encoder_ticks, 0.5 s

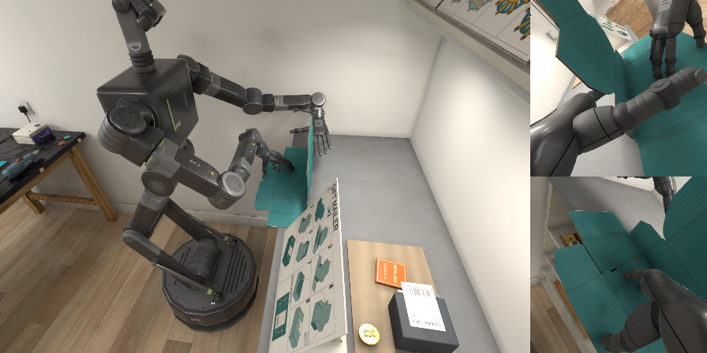R joints 48 -2 -88 89 17 -78 67, 352 163 830, -5 -3 -100, 91 41 -6, 96, tips 14 12 125, 24 123 116, 3 137 116, -15 121 116, -21 38 55. L joints 47 29 -15 42 80 -92 -94, 532 303 868, 2 -21 -98, -13 97 -21, 96, tips 123 -19 41, 21 -139 103, 4 -154 101, -18 -145 97, -39 -125 83. Torso joints 369. Base. Camera 491 -795 1606, -14 76 -64, 99 15 -4
2596,2028,1049,3064,2241,1155,2814,96,14,12,125,24,123,116,3,137,116,-15,121,116,-21,38,55,2581,2373,1873,2528,2953,1002,980,96,123,-19,41,21,-139,103,4,-154,101,-18,-145,97,-39,-125,83,369,0,0,2048

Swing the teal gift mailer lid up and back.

2594,2027,1052,3050,2259,1157,2806,96,13,10,125,22,130,111,6,137,116,-12,122,116,-21,38,55,2610,2387,1846,2542,2871,1103,1138,96,123,-19,41,28,-144,95,4,-156,100,-18,-145,97,-39,-125,83,369,0,0,2048
